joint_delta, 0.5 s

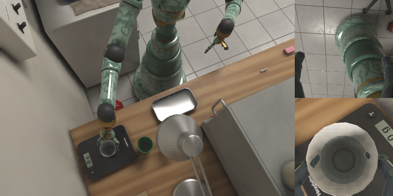R joints 45 41 -3 50 27 -58 98, 514 -512 87, 56 -31 -76, -50 -87 -1, 51, tips 0 -33 96, 0 29 97. L joints 9 39 -31 132 39 -111 140, 249 151 18, 0 0 -100, 0 -100 0, 83, tips 0 50 96, 0 -49 97. Torso joints 453. Camera 663 -399 941, -31 13 -94, 40 92 -1

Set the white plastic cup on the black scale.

R498497500494499507499507t500495500i500505500
